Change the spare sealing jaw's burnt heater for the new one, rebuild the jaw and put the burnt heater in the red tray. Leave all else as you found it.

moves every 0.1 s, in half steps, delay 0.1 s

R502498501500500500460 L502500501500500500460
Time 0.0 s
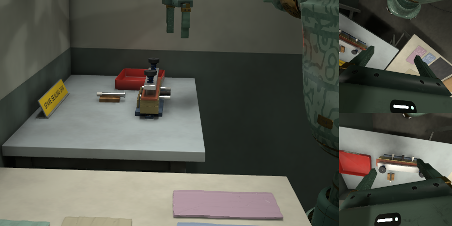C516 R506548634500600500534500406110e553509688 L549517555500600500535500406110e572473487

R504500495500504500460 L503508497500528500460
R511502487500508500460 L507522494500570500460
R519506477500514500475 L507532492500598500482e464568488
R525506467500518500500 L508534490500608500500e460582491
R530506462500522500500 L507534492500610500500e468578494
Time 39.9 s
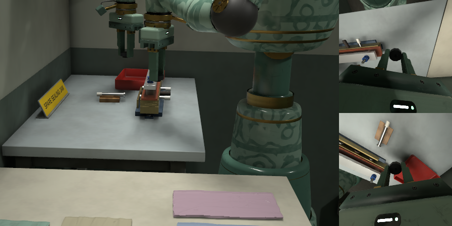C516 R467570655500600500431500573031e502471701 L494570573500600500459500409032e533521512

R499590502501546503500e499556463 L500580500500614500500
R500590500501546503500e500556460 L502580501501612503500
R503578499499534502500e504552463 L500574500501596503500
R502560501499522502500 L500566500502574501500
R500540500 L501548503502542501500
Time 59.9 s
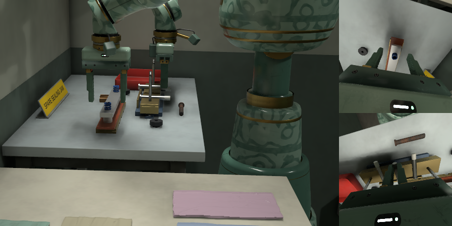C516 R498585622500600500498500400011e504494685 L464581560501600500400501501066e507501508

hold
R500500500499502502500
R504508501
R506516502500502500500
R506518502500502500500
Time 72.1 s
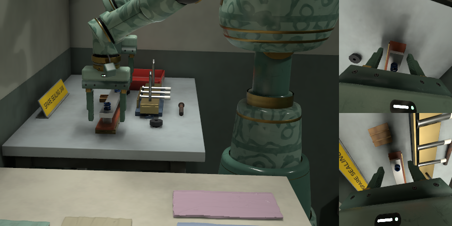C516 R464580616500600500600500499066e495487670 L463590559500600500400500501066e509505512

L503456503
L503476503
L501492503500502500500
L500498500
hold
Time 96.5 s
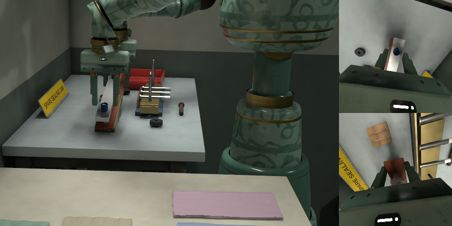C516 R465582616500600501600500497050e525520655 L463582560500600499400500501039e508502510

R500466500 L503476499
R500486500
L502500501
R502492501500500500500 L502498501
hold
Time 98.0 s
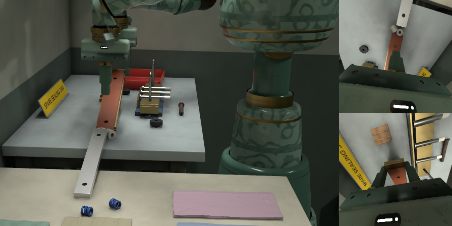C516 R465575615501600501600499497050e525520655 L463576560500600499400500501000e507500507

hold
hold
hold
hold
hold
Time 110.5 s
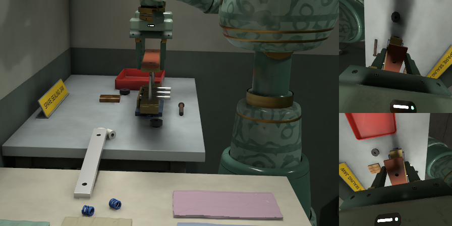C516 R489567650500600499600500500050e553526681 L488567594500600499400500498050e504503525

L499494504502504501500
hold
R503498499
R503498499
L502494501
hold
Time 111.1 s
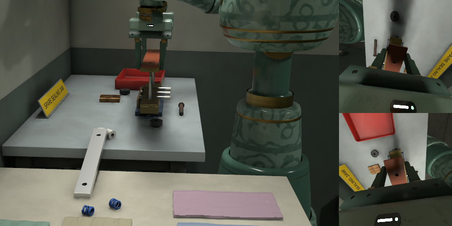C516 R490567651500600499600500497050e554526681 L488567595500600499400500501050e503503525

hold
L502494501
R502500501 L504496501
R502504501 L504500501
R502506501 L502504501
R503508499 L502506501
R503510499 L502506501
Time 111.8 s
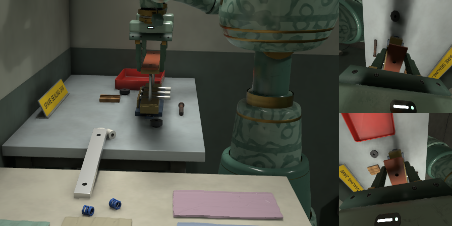C516 R490568651500600499600500497050e555526681 L488568595500600499400500500050e504504525

R502510501 L502506501
R502508501 L502504501
R500506500 L502502501
R501504498 L502500501
R502502501 L502500501
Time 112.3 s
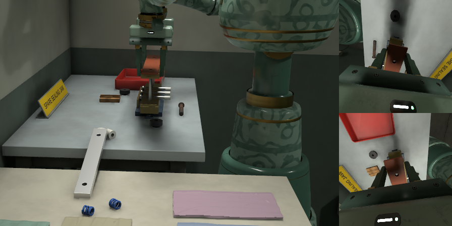C516 R490572651500600499600500498050e555526682 L488571595500600499400500500050e505505526

R502502501 L502498501
hold
L500494500
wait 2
R503500499 L502498501
R503506499 L502504501
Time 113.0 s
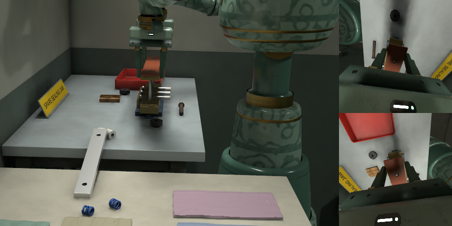C516 R490572651500600499600500497050e555526682 L488572595500600499400500500050e505505526

R503512499 L502510501
R500516500 L502512501
R500518500 L502516501
R502520501 L502518501
R502522501 L502520501
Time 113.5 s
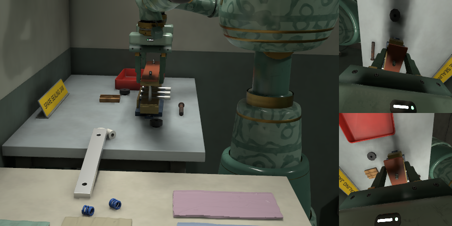C516 R490577651500600499600500497050e555526682 L488577595500600499400500500050e507507527

R502524501 L502520501
R502524501 L502520501
R503522499 L502520501
R503520499 L502518501
R501518498 L502514501
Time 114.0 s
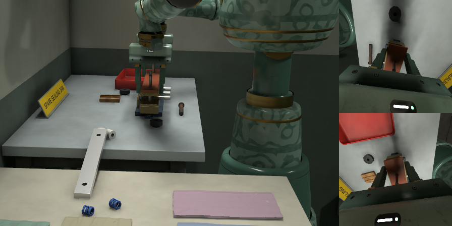C516 R490584651500600499600500497050e556526682 L488584595500600499400500501050e509509529

R500514500 L502512501
R502510501 L501508503
R503506499 L502504501
R503502499 L502500501
hold
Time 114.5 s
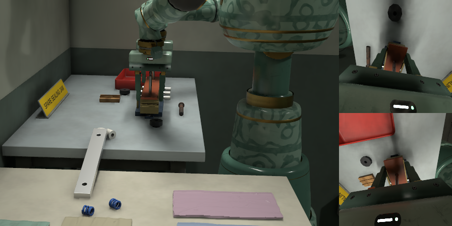C516 R490589651500600499600500497050e555526682 L488588595500600499400500500050e510511530

hold
R501502498500500500512 L500500500502502501512
hold
hold
L500500500500500500500
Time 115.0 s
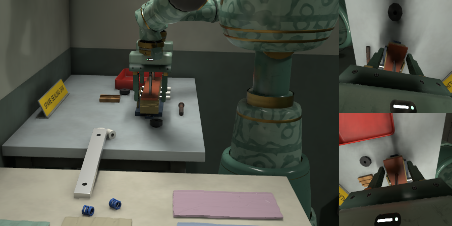C516 R490589651500600499600500497062e555526682 L489589595500600500400500501062e511511530

L500496500
R501496503 L501474498
R501490503 L498452493
R501486503 L494452476
R501484503 L487464456503500499500
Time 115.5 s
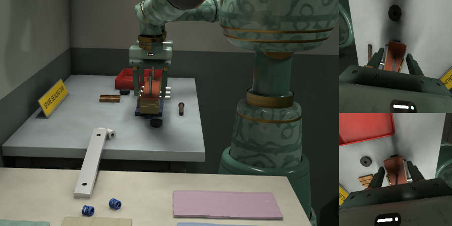C516 R490588651500600500600500497062e555526682 L488583595499600500400499501062e509509528

R501480503 L477480431504500500500
R499478502 L472494410507500498500
R499476502 L470500399507500498500
R501472503 L468500398506500500485
R501470503 L468500400506500500500
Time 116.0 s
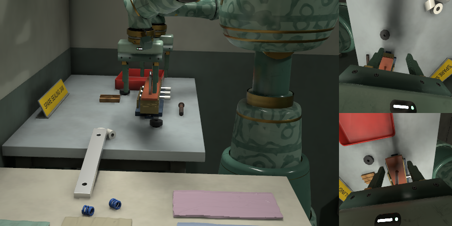C516 R490583652500600500600500498062e556526683 L482579576500600505400500501062e510504509

R500472504 L468500400506500500500
R500472504 L466500397506500500500
R500470504 L468500398506500500500
R500470504 L468500400506500500500
R500470504e500502496 L468500400506500500500
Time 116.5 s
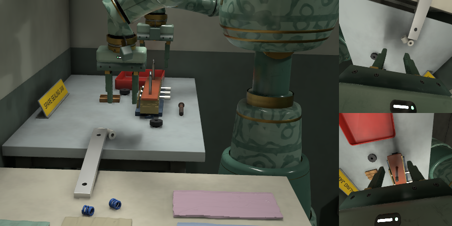C516 R490575653500600500600500497062e556525684 L473579549500599511400500501047e517498491

R500472504 L466500399506500500500
R501476503 L468500400506500500500
R501478503 L470502405506500500500
R499480502 L473508415506500500500
R499482502 L482528442
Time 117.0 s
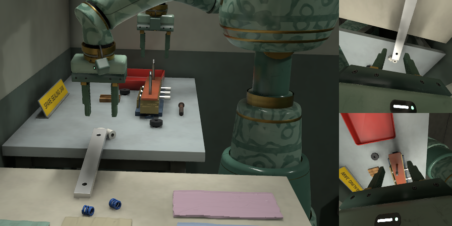C516 R490568654500600500600500498062e555525684 L464579522500598517400500501047e521492483

R501486503 L491550469504502501500
R501488503500498500500 L497558490504502501500
R501490503 L500552500502500501500
L501532503
hold
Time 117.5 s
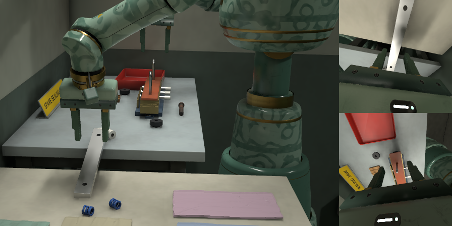C516 R490565654500600500600500498062e554525685 L461591514501598522400500502047e521498488

hold
hold
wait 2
R498500499
hold
hold
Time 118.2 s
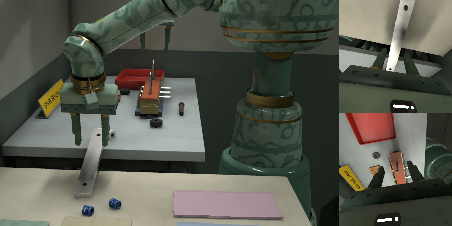C516 R490565654500600500600500498062e554525685 L461592514500598521400500502047e520499489

hold
L500498500
R500498500e497508497 Le499500491
Re494518500 L500498500e501504485
Re490524505 L500498500e503510480
Re486528510 Le505514476
R502498501e481528516 Le505516476
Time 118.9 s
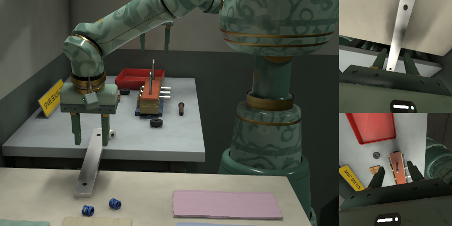C516 R490564654499600499600501498062e553528685 L461592514500598521400500501047e521500486

Re476524523 Le505518476
R500500500e473518530 Le503516480
R502502501e473512530 Le502516484
Re477508526 L500500500e502512488
R502500501 L502502501e501508492
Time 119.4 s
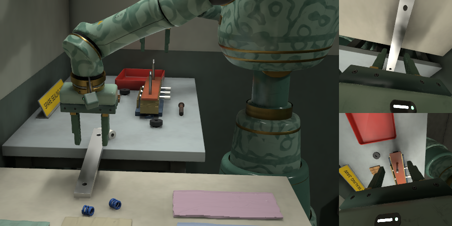C516 R490565654499600500600501498062e547534691 L461592514500598521400500502047e522504481

hold
L500500500
R500500500
hold
hold
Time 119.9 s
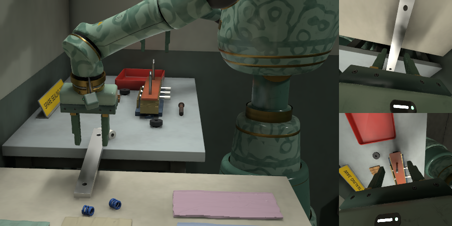C516 R490565654499600500600501499062e546535693 L461592514500598521400500502047e521505480

L502514501504500500503
L502530501
L503538499
L500538500502500501500
L500532500
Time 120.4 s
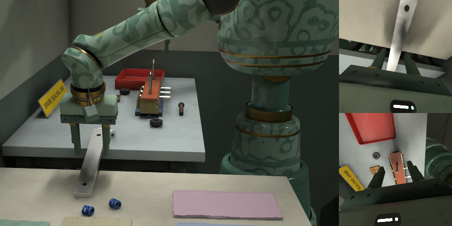C516 R490565654500600500600500498062e546535693 L461598514501597523400500502050e521508482

L500520500
L500510500
hold
hold
L502498501500500500460
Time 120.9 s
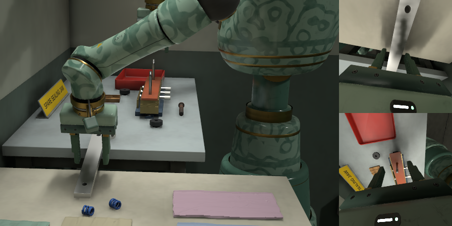C516 R490565654500600500600500499062e546535693 L461602514500597524400500502050e521511484

L503498499500500500460
L501500498500500500468
L500500500
hold
hold
L500482500
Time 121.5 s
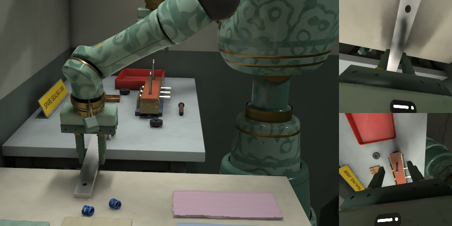C516 R490565654500600500600500499062e546535693 L461602514500597524400500502031e521511484

L501464503
L500448511498500499500
L502444522496500500500
L501454537496500500500
L504470557496500499500
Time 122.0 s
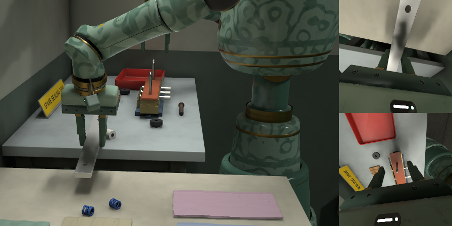C516 R490565654500600500600500499062e546535693 L462592517500598522400499501031e521506480

L504484579494500500500
L505492594494500500500
L506496603494502500500
L505498605493502502500
L504498607491500501500
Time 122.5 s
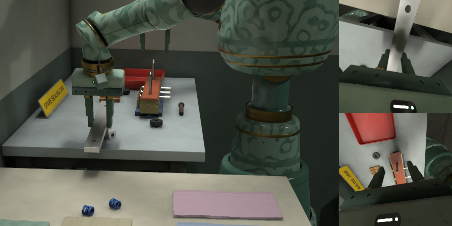C516 R490565654500600500600500499062e546535693 L463589540500599516400500502031e516508486

L504496607492500499500
L507496605494500500500
L508498604493500502500
L506498603493500502500
L505500600494500500500
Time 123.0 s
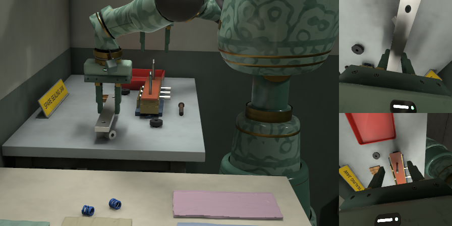C516 R490565654500600500600500499062e546535693 L464589568500600508400500501031e506514504

L504506591494500500500
L503516581494500500500
L504528562496500500500
L503536542496500500500
L502534522
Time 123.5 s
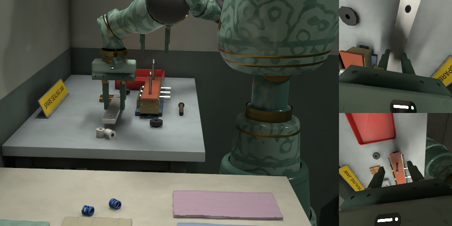C516 R490565654500600500600500499062e546535693 L465594589500600502400500501031e501517527

L501526509499500502515
L502514501
hold
hold
hold
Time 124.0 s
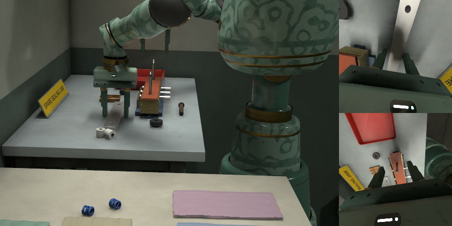C516 R490565654500600500600500498062e546535693 L466599591500600501400500501046e502519532

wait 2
L500482500
L500464500
L500458500
L501464498e486482486
L501478498
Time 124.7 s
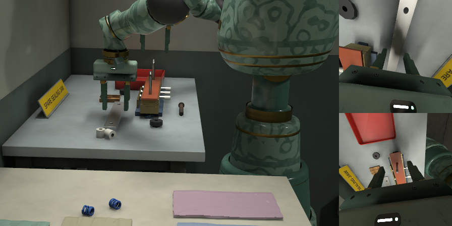C516 R490565654500600500600500499062e546535693 L466593591499600501400499501046e501518530

hold
hold
L500498500
L499498497500498500500
L499496480500488500500
L497494458500474500491
